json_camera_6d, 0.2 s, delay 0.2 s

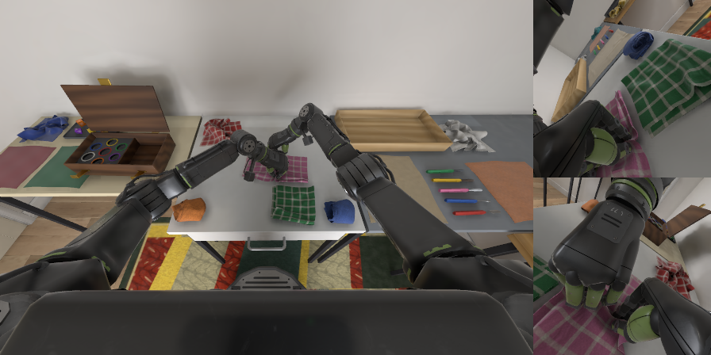R 44 -78 745, -1 63 78, -100 -1 0, 0, tips 15 35 125, 21 50 125, 4 50 125, -13 48 122, -27 48 109. L 41 -9 697, 2 42 91, -100 1 2, 0, tips 14 -36 125, 21 -50 126, 4 -49 126, -12 -47 122, -27 -49 109. Base. Head 0 55. Camera 1363, 0 -57 -82
{"right": {"position": [0.044, -0.078, 0.745], "rotation": [-0.006, 0.778, -0.629, -1.000, -0.011, -0.004], "gripper": 0.000, "thumb": [0.015, 0.035, 0.125], "index": [0.021, 0.050, 0.125], "middle": [0.004, 0.050, 0.125], "ring": [-0.013, 0.048, 0.122], "little": [-0.027, 0.048, 0.109]}, "left": {"position": [0.041, -0.009, 0.697], "rotation": [-0.002, 0.906, -0.424, -1.000, 0.009, 0.023], "gripper": 0.000, "thumb": [0.014, -0.036, 0.125], "index": [0.021, -0.050, 0.126], "middle": [0.004, -0.049, 0.126], "ring": [-0.012, -0.047, 0.122], "little": [-0.027, -0.049, 0.109]}, "base": [0.000, 0.000, 0.000], "head": [-0.002, 0.961]}

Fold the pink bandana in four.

{"right": {"position": [0.045, -0.076, 0.747], "rotation": [-0.006, 0.775, -0.632, -1.000, -0.009, -0.001], "gripper": 0.000, "thumb": [0.017, 0.061, 0.117], "index": [0.020, 0.040, 0.121], "middle": [0.005, 0.045, 0.123], "ring": [-0.012, 0.048, 0.121], "little": [-0.028, 0.049, 0.109]}, "left": {"position": [0.038, -0.006, 0.698], "rotation": [-0.002, 0.900, -0.436, -1.000, -0.001, 0.002], "gripper": 0.000, "thumb": [0.017, -0.057, 0.118], "index": [0.020, -0.040, 0.122], "middle": [0.005, -0.042, 0.123], "ring": [-0.012, -0.047, 0.122], "little": [-0.027, -0.048, 0.109]}, "base": [0.000, 0.000, 0.000], "head": [-0.004, 0.961]}
